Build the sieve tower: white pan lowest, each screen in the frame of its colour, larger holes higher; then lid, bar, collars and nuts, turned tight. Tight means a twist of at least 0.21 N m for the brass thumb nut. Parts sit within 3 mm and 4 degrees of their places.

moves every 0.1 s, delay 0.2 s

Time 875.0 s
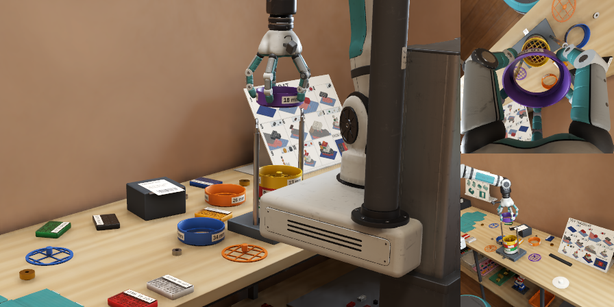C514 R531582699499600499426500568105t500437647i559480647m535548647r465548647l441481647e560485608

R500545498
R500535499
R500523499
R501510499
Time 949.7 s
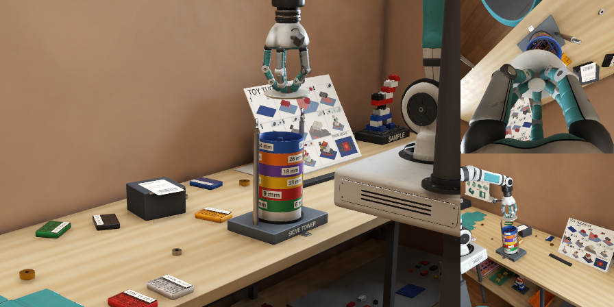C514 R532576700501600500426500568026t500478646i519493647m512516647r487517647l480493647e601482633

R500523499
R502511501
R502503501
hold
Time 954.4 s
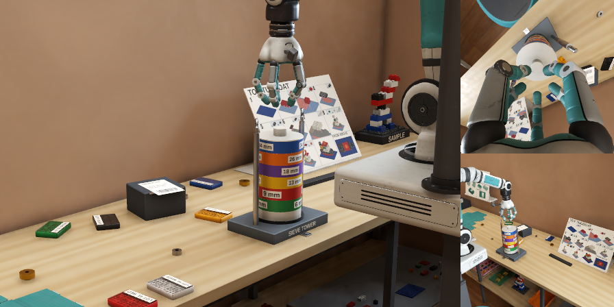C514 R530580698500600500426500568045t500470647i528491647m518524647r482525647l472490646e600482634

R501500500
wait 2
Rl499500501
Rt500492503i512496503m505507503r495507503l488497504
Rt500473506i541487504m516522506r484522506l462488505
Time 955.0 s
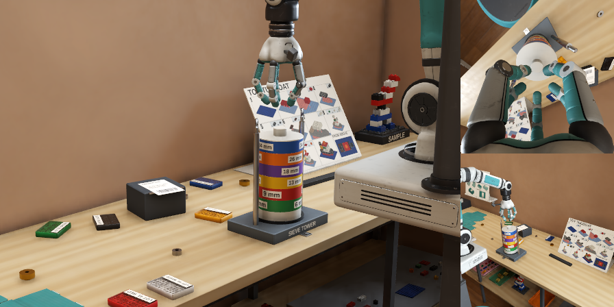C514 R530580699500600500426500568045t500470647i528491647m518524647r482525647l472490646e600482634

Rt500453503i566479494m526537503r473538503l437480495
Rt500453497i568478481m527537498r471540497l437479486
Rt500469495m521529494r479529494l457486483
Rt500483495i522493486l479493488
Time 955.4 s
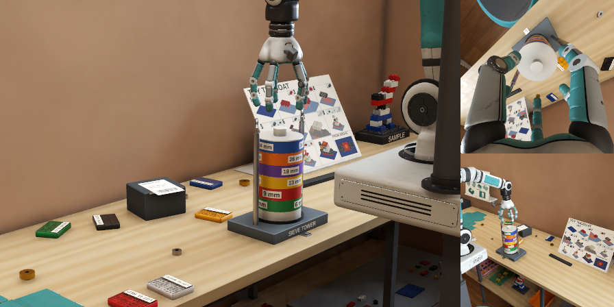C514 R530580699500600500426500568128t500426651i588471646m541557652r458558652l415472647e600482634

Ri510497492l489496492
Ri505498495l490497492
Rt500499500i503499497l493498494
R501498500t500506500m499499500r501499500
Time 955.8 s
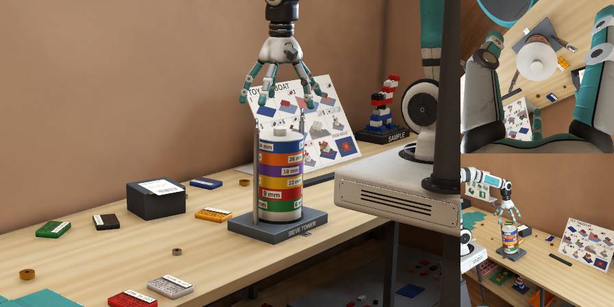C514 R530580699500600500426500568158t500409646i611464631m553572647r447573647l391465633e600482634

R502493501t500511500m497496500r503496500
R502488503t500512500m495493500r505493500
R505484510t500510500m494492500r506492500
R508483518t500507500m494492500r506492500
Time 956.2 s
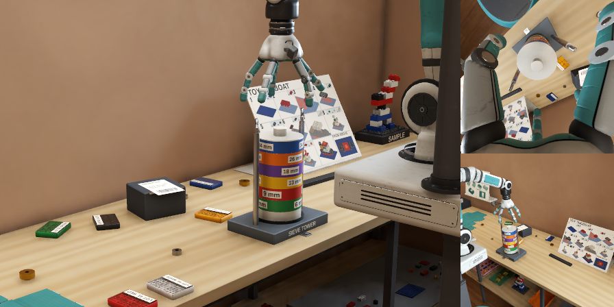C514 R530578699500600500426500568150t500419647i613463629m550568647r450569647l387464630e601482633

R511488526500501500500t500506500m494491500r506491500
R513495532t500504500m494491500r506491500
R513502535t500505500m493491500r506491500
R513507535t500505500m493491500r506491500
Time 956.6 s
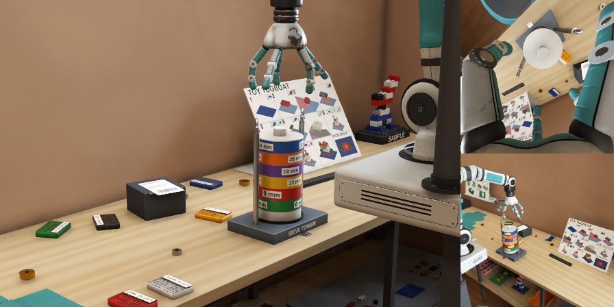C514 R534573710500600500427500568127t500428647i613463629m542557647r458558647l387463629e599483636

R514510534501501499500t500507500m493491500r507491500
R514512533t500507500m493491500r507491500
R513514533500501500500t500508500m493491500r507491500
R513516532t500508500m493491500r507491500
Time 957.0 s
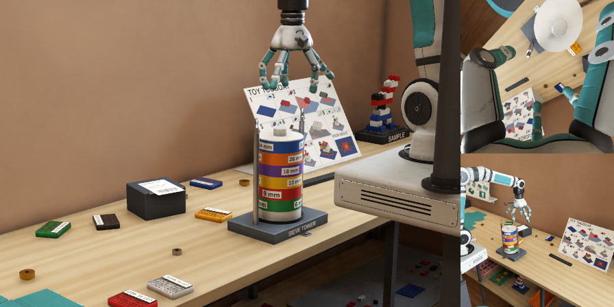C514 R540577725501600500428500569104t500435647i613463629m534547647r466547647l387463629e594484645

R512517531501501500500t500508500m493490500r507491500
R512517530t500508500m494491500r507491500
R513517530501501500500t500509500m497495500r503495500
R513518531t500510500m498496500r503496500
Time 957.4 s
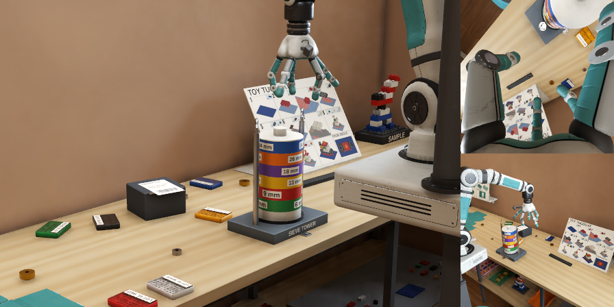C514 R545585740501600500428501570080t500445647i613463629m526536647r474537647l387463629e591488656

R512518530t500511500
R512518530500501500500t500502499m498497499r502497499
R512518530t500505498i497501503m496495498r504495498l501500501
R512519530501501500500t500503500i501500500m499500500r500499500l500500499
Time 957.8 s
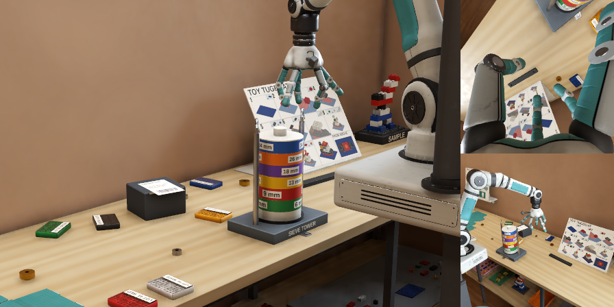C514 R550593754501600499429501571066t500457647i613463629m524532647r476533647l387463629e588493668

R512518529t500504500i500500501m499499500r501498500l501500500
R512518529t500506499i496501503m498497499r502496499l502501502
R512518530501501500500t500501500i500500499m501502500r499502500l497499498
R512518530i502499498
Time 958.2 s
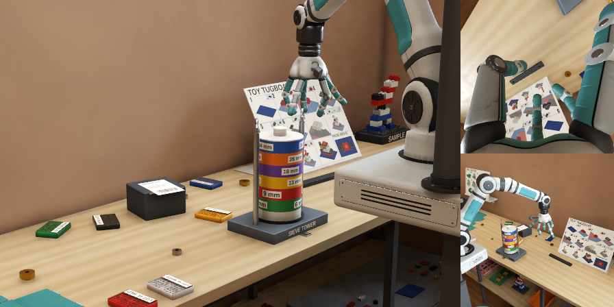C514 R555602767501600500430501571059t500461646i611464631m522530646r478530646l391465633e587500679

R512518529t500498501i506498494
R512519529500501500500i504499496
R512519529i503499497
R511520528
